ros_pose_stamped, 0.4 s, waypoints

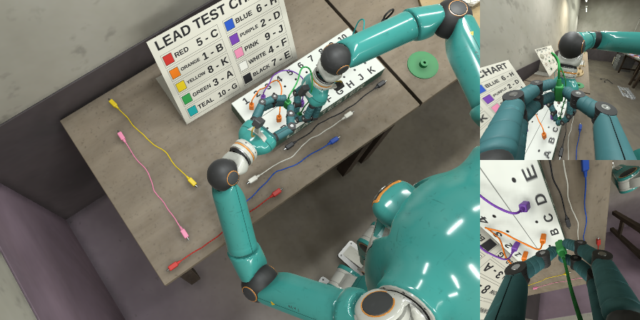R 487 -103 151, 10 30 -95, -87 49 6, 3, tips 0 -12 145, 12 12 147, -12 4 145. L 491 -24 325, 1 -99 -14, -100 -1 0, 9, tips 0 12 144, 12 -14 146, -12 -14 147. Base. Camera 266 413 1351, 21 -24 -95, -77 -63 0
right_pose: {position: {x: 0.4872, y: -0.1030, z: 0.1515}, orientation: {x: -0.494, y: 0.854, z: 0.107, w: 0.122}}
right_gripper: {position: 0.0025}
right_thumb: {thumb_x: 0.0000, thumb_y: -0.0116, thumb_z: 0.1451}
right_index: {index_x: 0.0115, index_y: 0.0115, index_z: 0.1474}
right_middle: {middle_x: -0.0115, middle_y: 0.0044, middle_z: 0.1450}
left_pose: {position: {x: 0.4907, y: -0.0240, z: 0.3246}, orientation: {x: 0.536, y: -0.532, z: 0.465, w: 0.462}}
left_gripper: {position: 0.0090}
left_thumb: {thumb_x: 0.0000, thumb_y: 0.0117, thumb_z: 0.1436}
left_index: {index_x: 0.0115, index_y: -0.0143, index_z: 0.1458}
left_middle: {middle_x: -0.0115, middle_y: -0.0145, middle_z: 0.1467}
base: {forward: 0.0000, left: 0.0000, turn_left: 0.000}

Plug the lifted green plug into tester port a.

right_pose: {position: {x: 0.5770, y: -0.1400, z: 0.1659}, orientation: {x: -0.484, y: 0.867, z: 0.095, w: 0.068}}
right_gripper: {position: 0.0000}
right_thumb: {thumb_x: 0.0000, thumb_y: -0.0020, thumb_z: 0.1412}
right_index: {index_x: 0.0115, index_y: -0.0025, index_z: 0.1414}
right_middle: {middle_x: -0.0115, middle_y: 0.0024, middle_z: 0.1440}
left_pose: {position: {x: 0.5298, y: 0.0063, z: 0.2428}, orientation: {x: 0.607, y: -0.454, z: 0.523, w: 0.390}}
left_gripper: {position: 0.0000}
left_thumb: {thumb_x: 0.0000, thumb_y: 0.0030, thumb_z: 0.1399}
left_index: {index_x: 0.0115, index_y: -0.0063, index_z: 0.1429}
left_middle: {middle_x: -0.0115, middle_y: -0.0092, middle_z: 0.1450}
base: {forward: 0.0000, left: -0.0001, turn_left: 0.000}
